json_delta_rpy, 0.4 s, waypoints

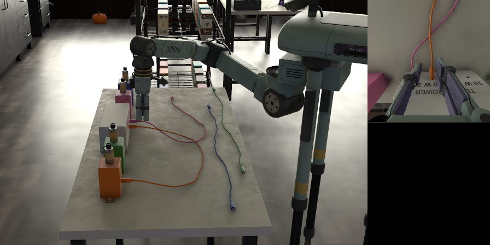R 678 202 88, 3 1 -100, -45 89 0, 30. Base. Camera -204 1655 793, 41 -82 -40, -90 -44 0

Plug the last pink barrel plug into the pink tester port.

{"arm": {"position": {"x": 13.6, "y": -101.5, "z": 6.8}, "rotation": {"roll": -0.1, "pitch": 0.3, "yaw": -25.5}}, "base": {"forward": 0.0, "left": -0.1, "turn_left": 0.0}}
